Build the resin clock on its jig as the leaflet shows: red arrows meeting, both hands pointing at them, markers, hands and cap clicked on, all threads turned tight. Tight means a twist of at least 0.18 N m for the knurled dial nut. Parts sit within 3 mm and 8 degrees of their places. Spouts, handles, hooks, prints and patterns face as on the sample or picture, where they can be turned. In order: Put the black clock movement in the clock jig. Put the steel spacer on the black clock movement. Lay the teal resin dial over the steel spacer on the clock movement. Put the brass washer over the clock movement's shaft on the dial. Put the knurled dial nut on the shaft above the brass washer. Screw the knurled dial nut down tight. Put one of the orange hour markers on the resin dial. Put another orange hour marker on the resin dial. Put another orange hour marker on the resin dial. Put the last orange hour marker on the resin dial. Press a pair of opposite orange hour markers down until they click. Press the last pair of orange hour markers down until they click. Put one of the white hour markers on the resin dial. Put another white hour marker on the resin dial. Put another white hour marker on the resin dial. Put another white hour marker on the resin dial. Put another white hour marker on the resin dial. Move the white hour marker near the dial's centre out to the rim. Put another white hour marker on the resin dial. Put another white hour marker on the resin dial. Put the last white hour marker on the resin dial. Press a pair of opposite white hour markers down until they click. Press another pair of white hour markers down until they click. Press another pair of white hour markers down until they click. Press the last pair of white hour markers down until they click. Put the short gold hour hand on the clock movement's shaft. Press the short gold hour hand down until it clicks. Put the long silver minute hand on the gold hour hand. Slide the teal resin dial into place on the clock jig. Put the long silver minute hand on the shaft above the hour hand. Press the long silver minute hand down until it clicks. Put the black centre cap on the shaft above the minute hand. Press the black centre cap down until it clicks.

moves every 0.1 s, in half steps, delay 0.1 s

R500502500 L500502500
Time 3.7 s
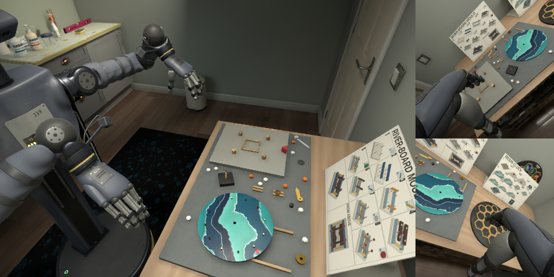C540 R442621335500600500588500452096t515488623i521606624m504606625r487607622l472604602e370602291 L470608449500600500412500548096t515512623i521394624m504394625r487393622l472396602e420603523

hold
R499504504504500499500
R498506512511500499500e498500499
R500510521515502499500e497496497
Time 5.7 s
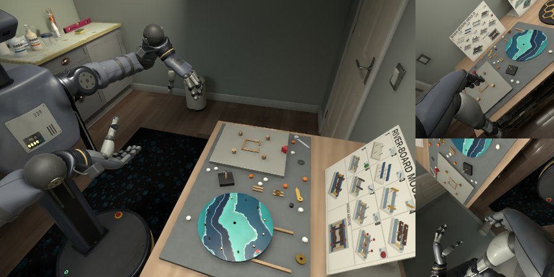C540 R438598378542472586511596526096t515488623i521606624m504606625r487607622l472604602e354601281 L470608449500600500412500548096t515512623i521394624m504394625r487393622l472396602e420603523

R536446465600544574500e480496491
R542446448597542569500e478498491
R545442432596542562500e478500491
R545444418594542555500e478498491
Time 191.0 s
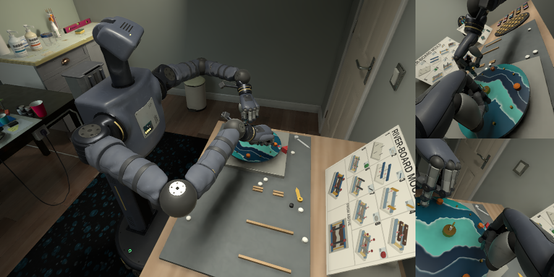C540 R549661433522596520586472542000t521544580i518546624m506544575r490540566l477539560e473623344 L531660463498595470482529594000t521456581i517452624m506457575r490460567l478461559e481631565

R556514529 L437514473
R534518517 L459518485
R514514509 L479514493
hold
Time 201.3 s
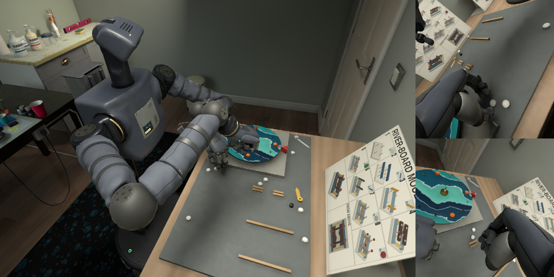C540 R522639398500600500593500536000t521544580i517548624m506544575r490540566l477539560e453603323 L498672418500600499434500575026t515474624i524433625m506433625r490460566l479461559e510658505

L497516501502500501500
L497530501t500496500i500503500m500504500e493504515
L497534501t500495500i500504500
L498528499501500498500t500495500m500505500
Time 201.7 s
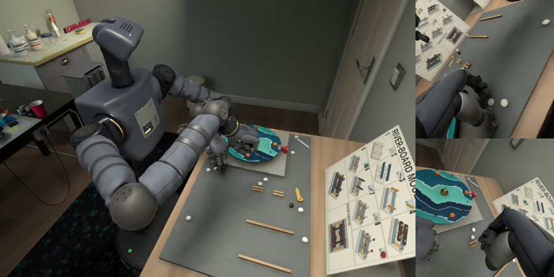C540 R522639398500600500593500536000t521544580i517548624m506544575r490540566l477539560e453603323 L498676418500600500434500575023t515472624i524434625m506435625r490460566l479461559e509659507

L497518501t500496500i500504500m500505500
Lt500496500i500504500
Lt500499500i500502500m501500500
Lt500495498i500501499m500502499
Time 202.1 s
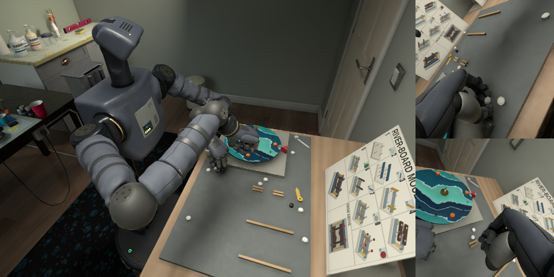C540 R522639398500600500593500536000t521544580i517548624m506544575r490540566l477539560e453603323 L498679419500600501434500575014t515468625i524439625m506440625r490460566l479461559e508660508

Lt501488497i499504499m500505498r500500498l500499498
L500502500t502482494i499507498m499508497r500500497l501500497
L501488503r500500497l501499497
L504470508500502500500i499508497m499507497r500500497l501499497
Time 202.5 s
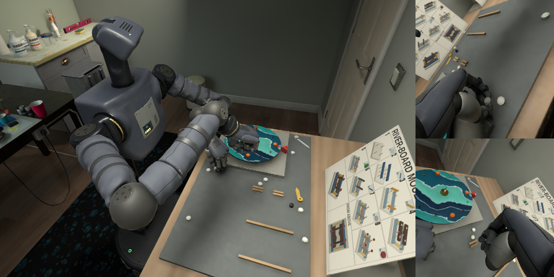C540 R522639398500600500593500536000t521544580i517548624m506544575r490540566l477539560e453603323 L498679419500600501434499575009t516464624i524440625m506442624r490460564l479461557e508659508

L512450521500508500500t501487495m500507497r500500497
L523438539500512500500r500500497l500500498
L536446558500514500500r500500497l500500498
L546464572500516500500
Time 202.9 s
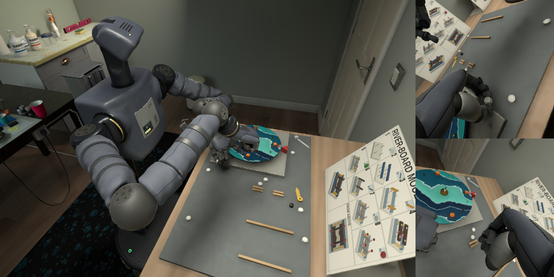C540 R522639398500600500593500536000t521544580i517548624m506544575r490540566l477539560e453603323 L501669423500600501438499578008t515464623i524440625m506442624r490460561l479460555e511654512

L551480577500514500500i498507498r500499497l500499498
L548488574500512500500
L536492558500508500500
L523496539500504500500r500499499l500499499
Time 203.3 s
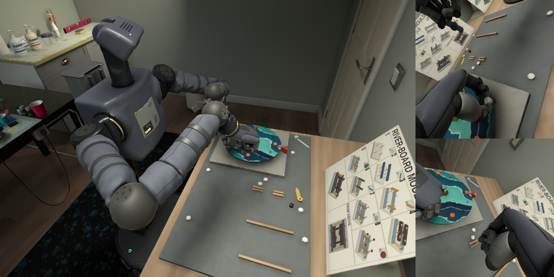C540 R522639398500600500593500536000t521544580i517548624m506544575r490540566l477539560e453603323 L513663440500600501447500585008t515464623i523440625m506442624r490459557l478459552e504645537

L511500518
hold
Lt500487496i499508497r499499499
hold
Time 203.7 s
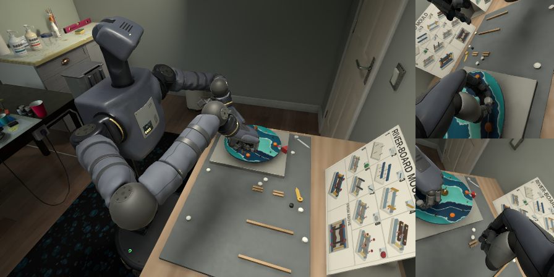C540 R522639398500600500593500536000t521544580i517548624m506544575r490540566l477539560e453603323 L516663443500600501448500585008t515464623i523440625m506442624r490459557l478458551e503644540

hold
hold
L496506501
L496514501
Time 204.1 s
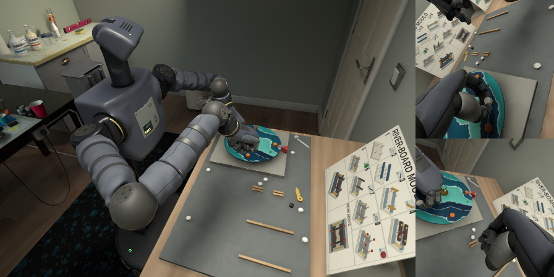C540 R522639398500600500593500536000t521544580i517548624m506544575r490540566l477539560e453603323 L515663443500600501448500585008t515464624i524441625m506442624r490458556l478458551e503644540

L497518501
L497518501
L497516501
L497514501
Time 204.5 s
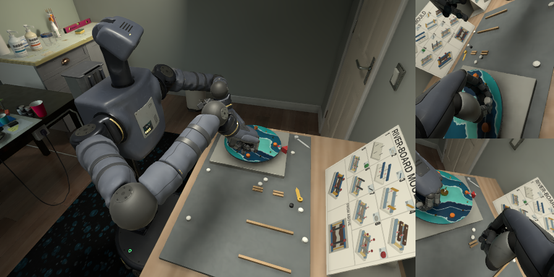C540 R522639398500600500593500536000t521544580i517548624m506544575r490540566l477539560e453603323 L515666443500600501448499585008t515464624i524441624m506442624r490458556l478458551e502645540

L497510501
hold
hold
Lt502489496i499505498m500505498r500499500
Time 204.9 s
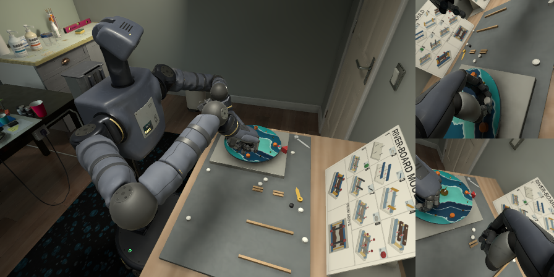C540 R522639398500600500593500536000t521544580i517548624m506544575r490540566l477539560e453603323 L515668443500600501448500585008t514464624i524441624m506442624r490458556l478458551e501646541

Lt501496499i500502499m500502499
Lt500501500i500499500m500499500r500501500
Lt499502500i500498500m500498500r500501500
Lt500503500i500497500m500497500
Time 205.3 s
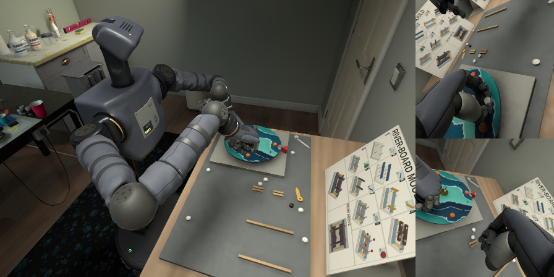C540 R522639398500600500593500536000t521544580i517548624m506544575r490540566l477539560e453603323 L515668443500600501448500585011t515466624i524440624m506441624r490458556l478458551e501646541

Lt500504500i500496500m500496500
Lt500506500i500494500m500493500r500500503l501502502
Li500496501m500494501r500501504l501503503
Lr500501507l500502505
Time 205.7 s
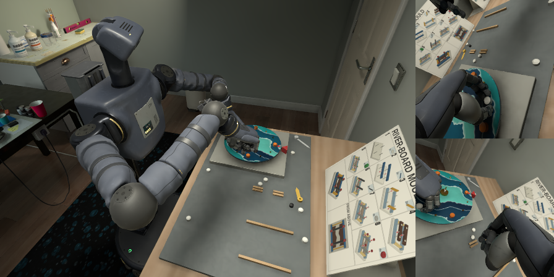C540 R522639398500600500593500536000t521544580i517548624m506544575r490540566l477539560e453603323 L515668443500600501448499585022t515471624i524434624m506435624r490459558l479459552e501646541

hold
Lr500500504l500500503
Lr500500502
L496498499r500500502l501500502
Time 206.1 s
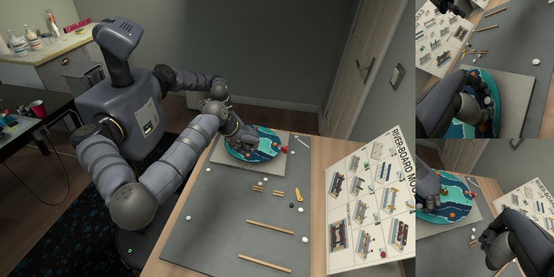C540 R522639398500600500593500536000t521544580i517548624m506544575r490540566l477539560e453603323 L515668443500600501448500585025t514473624i524433625m506433625r490460564l478461557e501646541

L493486496500504500500i499499500
L485474487500508500500l501500502
L464478463500516500500r500500501
L440488439500524500500l500500501
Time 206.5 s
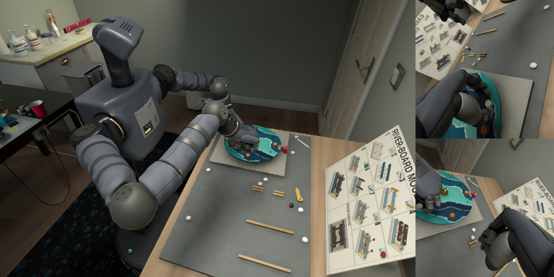C540 R522639398500600500593500536000t521544580i517548624m506544575r490540566l477539560e453603323 L512664440500600501453500588026t514473624i523432625m506433625r490460566l479461559e504646536

L426498424500528500500
L425506421498528499500
L427522426497528501500
L433536434499526502500
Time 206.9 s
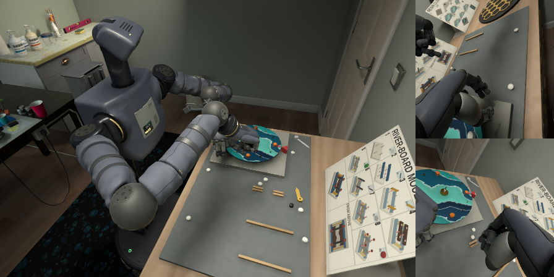C540 R522639398500600500593500536000t521544580i517548624m506544575r490540566l477539560e453603323 L497665424500600500472500596026t514473624i523432625m506433625r490460566l479461560e511651517

L451542455500518500500
L473538474498508499500
L489524490i501501500
hold
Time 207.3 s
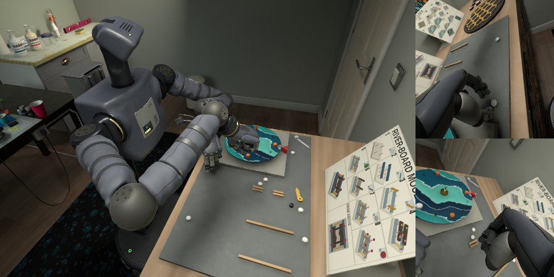C540 R522639398500600500593500536000t521544580i517548624m506544575r490540566l477539560e453603323 L490672417500600500481500598026t514473624i523432625m506433625r490460566l479461560e510656510

L499500502500500500500
L499500502
hold
L497504501
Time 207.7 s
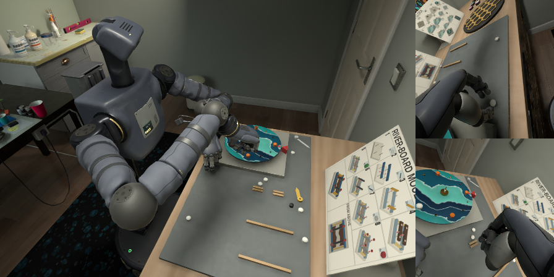C540 R522639398500600500593500536000t521544580i517548624m506544575r490540566l477539560e453603323 L490672417500600500481500598025t514473624i524433625m506433625r490460566l479461560e510656511

L497516501
L498530499t501498501i500504500m500504500e494508513
L498536499t501497501i500505500m500505500
L497530501t500496500i500505500m500505500
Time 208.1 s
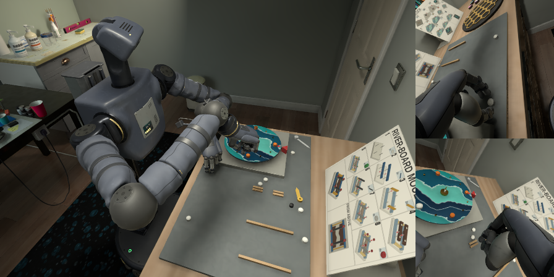C540 R522639398500600500593500536000t521544580i517548624m506544575r490540566l477539560e453603323 L490677417500600500481500598021t515472625i524436625m506436625r490460566l479461560e508658512

L497518501t500495500i500505500m500505500
Lt500498500i499501500m500501500
Lt501492498i499503499m500503499r500500499l500500499
Lt501485496i499506498m500506497r500500497l501500497
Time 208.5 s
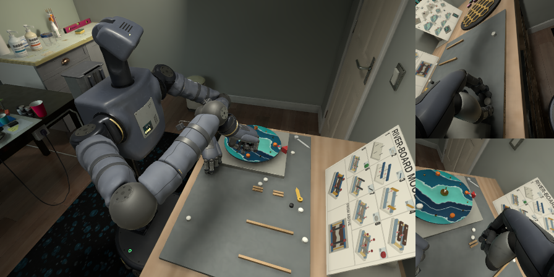C540 R522639398500600500593500536000t521544580i517548624m506544575r490540566l477539560e453603323 L490679417500600500481500598015t515469625i524440625m506439625r490460566l479461560e508659513

Lt502481494i499508497m499508496
L498502499i499507498m499507497r500500497l501499497
L501486503r500500497l501499497
L507462511t501485495i499507498
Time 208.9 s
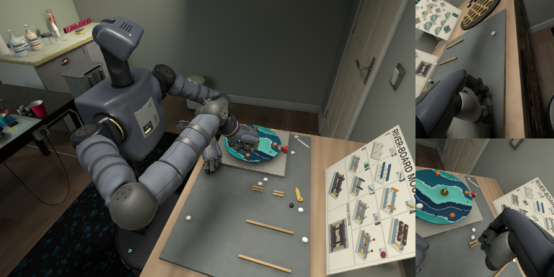C540 R522639398500600500593500536000t521544580i517548624m506544575r490540566l477539560e453603323 L490678417500600500481500598008t515465624i524442625m506442624r490460562l479460556e508658513

L515436526t501486495r500500497l500500498
L526422544r500500497l500500498
L540434565t501488496l500500498
L551458584m500506498r500499497l500499498
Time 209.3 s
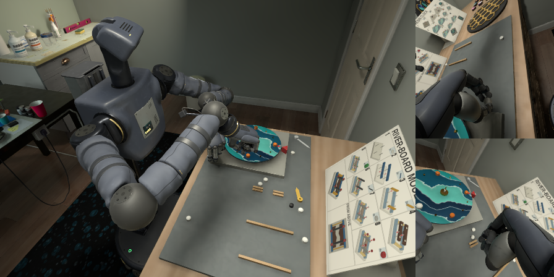C540 R522639398500600500593500536000t521544580i517548624m506544575r490540566l477539560e453603323 L496664426500600500481500598008t515465624i524442625m506442624r490460559l479460553e511649521

L558480594t501489496m500505498
L559492597t501490497i498506498
L560500595r499499499l500499499
L560502593t500490497
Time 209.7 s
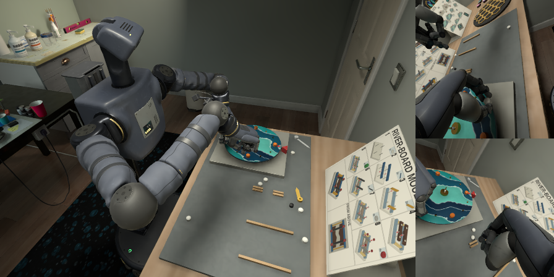C540 R522639398500600500593500536000t521544580i517548624m506544575r490540566l477539560e453603323 L509661446500600499481500598009t515465624i523442625m506442624r490459557l478459551e500641545

L560504593m500504498r500499499
L555506589t500490497r500499499
L542512570
L527516547
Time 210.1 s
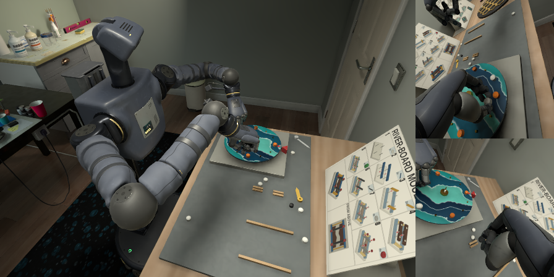C540 R522639398500600500593500536000t521544580i517548624m506544575r490540566l477539560e453603323 L520661462500600499480501598009t515465624i523442625m506442624r490458556l478458551e490634558

L512512523
L502506507
hold
hold
L498510499
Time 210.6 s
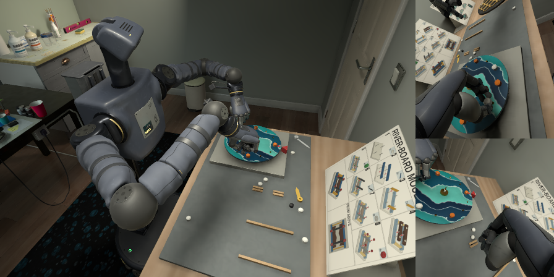C540 R522639398500600500593500536000t521544580i517548624m506544575r490540566l477539560e453603323 L523663466500600500480500598009t515465624i523442625m506442624r490457556l478458551e486631562

L496520499
L496524499
L497522501
L497514501
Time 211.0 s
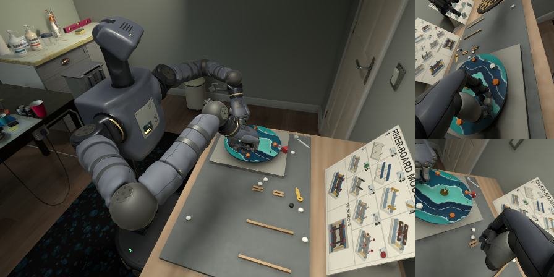C540 R522639398500600500593500536000t521544580i517548624m506544575r490540566l477539560e453603323 L523666466500600500481500598009t515465624i523442625m506442624r490457556l478458551e485632562

hold
hold
R494498492 Lt501495499i500503499m500502500
R490496480 Lt501500500i500499500m500500501
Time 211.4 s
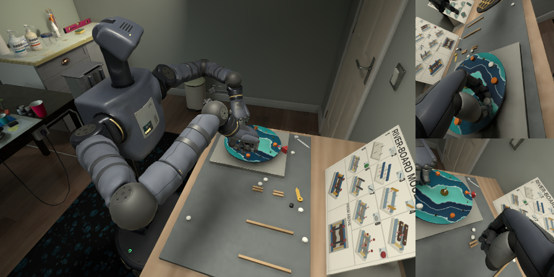C540 R522639398500600500593500536000t521544580i517548624m506544575r490540566l477539560e452603323 L523668466500600500480500598009t515466624i523442625m506442624r490457556l478458551e485632562

R483496461 Lt500501500i500498500m500498500
R479498449 L497500501t500503500i500497500m500497500
R481502454 L499486497t500504500i500496500m500496500
R487506469499500502500 L502472486500496500500t500505500i500494500m500494500r500501502l500501501
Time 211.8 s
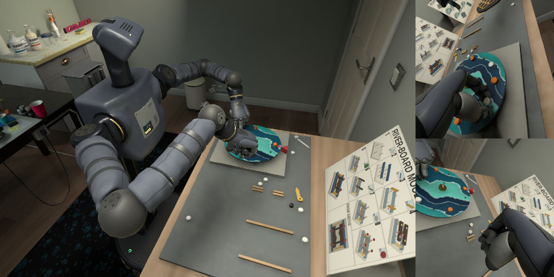C540 R519638389501600500593499536000t521544580i517548624m506544575r490540566l477539560e445604318 L523667466500600500480500598014t515468624i523439625m506439624r490457556l478458551e486632561

R492506487 L514476456500488500500t500504500i500495500m500495500r500503503l501503503
R497504497 L526488424500482500500t500503500i500496500r500502506l501502505
L533496405501478498500r500501504
L534498400501476498500r500500503l500500502
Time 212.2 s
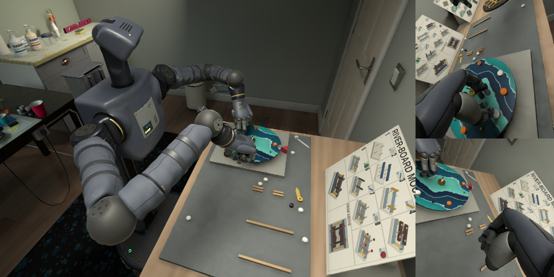C540 R518639387500600500593500536000t521544580i517548624m506544575r490540566l477539560e443605317 L527663455499600500471500596024t515473624i523434625m506434625r490460561l479461555e498640548

L532498399499476497500r500500502l500499503
L532500401499476497500m500499500r500500502
L532500401500476500500r500500502l500500503
L534502402500476500500r500500502e544506390
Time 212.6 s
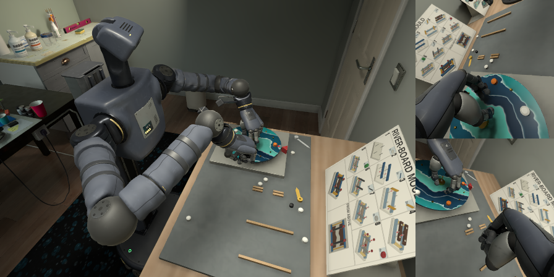C540 R518639387500600500593500536000t521544580i517548624m506544575r490540566l477539560e443605317 L535663433500600500455500589025t515473624i523433625m506433625r490460563l478460558e510645525

L534506402499476497500r500500502e534502393
L531512403499476497500e525500395
L529524409501476498500
L528538421501480498500
